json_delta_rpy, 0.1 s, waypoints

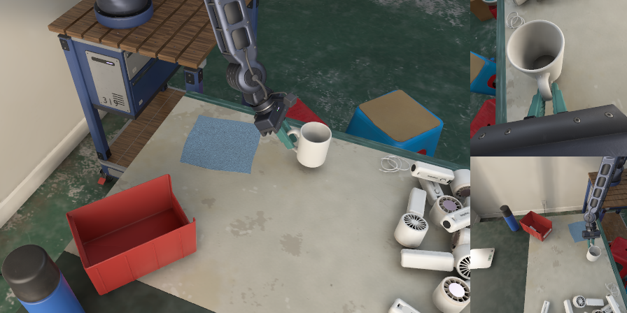R 485 639 65, -2 59 -81, 100 3 -1, 14. Camera 1287 796 873, -63 -25 -73, -38 93 1

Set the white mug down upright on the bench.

{"arm": {"position": {"x": -1.3, "y": 1.4, "z": -23.5}, "rotation": {"roll": 0.4, "pitch": -0.1, "yaw": 0.1}, "grip": 0.00}}
